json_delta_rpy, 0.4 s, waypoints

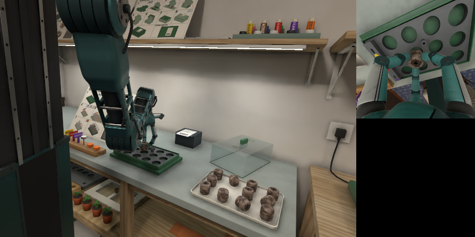R 55 474 75, 1 0 -100, 26 -97 1, 29, tips 0 -22 152, 20 11 152, -20 12 152. Base. Camera 289 -395 421, -9 97 -24, 99 12 7

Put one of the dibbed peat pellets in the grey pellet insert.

{"arm": {"position": {"x": 2.2, "y": -0.9, "z": -7.3}, "rotation": {"roll": 0.0, "pitch": 0.5, "yaw": -0.5}, "grip": 0.10, "thumb": {"thumb_x": 0.0, "thumb_y": 6.9, "thumb_z": -2.9}, "index": {"index_x": -8.1, "index_y": -4.5, "index_z": -3.9}, "middle": {"middle_x": 9.0, "middle_y": -5.4, "middle_z": -4.2}}}
